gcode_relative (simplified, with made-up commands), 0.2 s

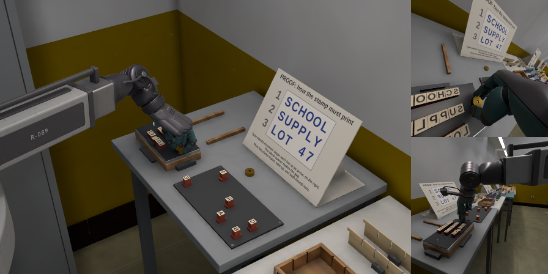R 613 196 53, 0 2 -100, 74 -67 -1, 18, tips 15 30 122, 24 62 123, 6 65 122, -8 29 64, -17 31 57. Base. Camera 175 -1033 963, 32 76 -56, 91 -41 -4

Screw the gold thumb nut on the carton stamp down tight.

G91 G1 X0.1 Y-1.3 Z-0.1 A0.0 B0.2 C-25.8 S3.2
